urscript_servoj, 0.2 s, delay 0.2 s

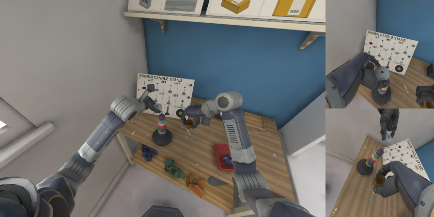R joints 19 41 -31 96 46 -98 -26, 504 -89 223, 0 0 -100, 56 83 0, 29, tips 15 24 124, 24 68 126, 7 68 125, -10 42 56, -22 42 51. L joints 34 44 -58 112 20 -82 83, 550 84 284, 31 -57 -76, -88 -48 0, 30, tips 16 -16 124, 15 -76 125, 6 -45 63, -10 -44 56, -22 -42 51. Torso joints 601. Base. Camera 116 8 705, 71 7 -70, 10 -100 0
servoj([0.3390, 0.7206, -0.5358, 1.6785, 0.7970, -1.7042, -0.4476]) # right
rq_move(179) # right
set_thumb([0.015, 0.024, 0.124]) # right
set_index([0.024, 0.068, 0.126]) # right
set_middle([0.007, 0.068, 0.125]) # right
set_ring([-0.010, 0.042, 0.056]) # right
set_little([-0.022, 0.042, 0.051]) # right
servoj([0.5998, 0.7697, -1.0040, 1.9513, 0.3419, -1.4378, 1.4443]) # left
rq_move(175) # left
set_thumb([0.016, -0.016, 0.124]) # left
set_index([0.015, -0.076, 0.125]) # left
set_middle([0.006, -0.045, 0.063]) # left
set_ring([-0.010, -0.044, 0.056]) # left
set_little([-0.022, -0.042, 0.051]) # left
set_torso([0.601])
set_base([0.000, 0.000, 0.0000])

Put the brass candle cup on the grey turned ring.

servoj([0.3394, 0.7495, -0.5257, 1.6614, 0.8334, -1.7292, -0.4696]) # right
rq_move(219) # right
set_thumb([0.016, 0.037, 0.121]) # right
set_index([0.023, 0.061, 0.124]) # right
set_middle([0.007, 0.063, 0.124]) # right
set_little([-0.021, 0.041, 0.051]) # right
servoj([0.5345, 0.7496, -1.0353, 1.9124, 0.2688, -1.4070, 1.4978]) # left
rq_move(215) # left
set_thumb([0.017, -0.028, 0.123]) # left
set_index([0.016, -0.065, 0.123]) # left
set_base([0.000, 0.000, -0.0001])
